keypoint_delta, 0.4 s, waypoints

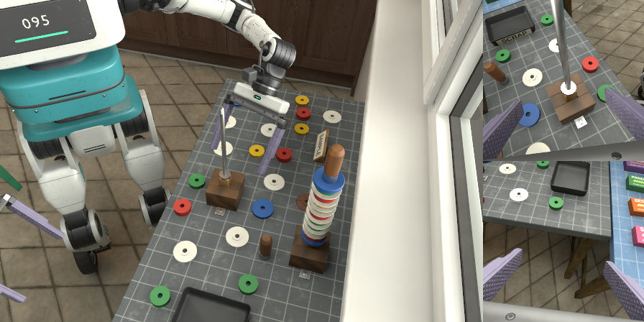R -401 746 364, 62 77 -16, -24 0 -97, 128. L -7 745 644, -36 76 -53, -83 0 56, 128. Base. Camera 870, 0 76 65, 100 0 0

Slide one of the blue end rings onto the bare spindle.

R500500500500500501502499501 L500500500500500500500500500 B498500560
